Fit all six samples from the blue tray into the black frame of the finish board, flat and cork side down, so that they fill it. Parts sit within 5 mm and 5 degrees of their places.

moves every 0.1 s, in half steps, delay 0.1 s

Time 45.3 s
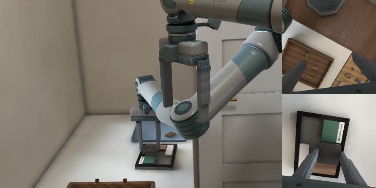C517 R502664602500600500402500519059e534604524 L524577464500600500549500413128e589519411

R504516500
R502518499
R502518499
R502518499
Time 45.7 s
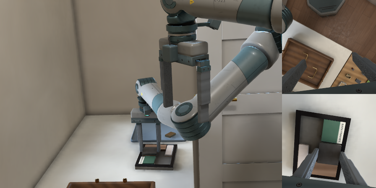C517 R502666602500600500402500519059e535605524 L524577464500600500549500413128e589519411

R500512500
R498508501
hold
hold
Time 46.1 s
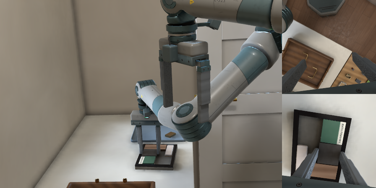C517 R502668602500600500402500519059e536606525 L524577464500600500549500413128e589519411

R501500502
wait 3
R502500499500500500510
R502500499500500500509
hold
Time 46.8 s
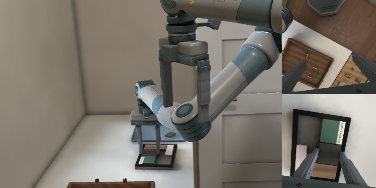C517 R502668602500600500402500519069e536606525 L524577464500600500549500413128e589519411

hold
R503492501
R503478501
R502466510
R503462527500498500500
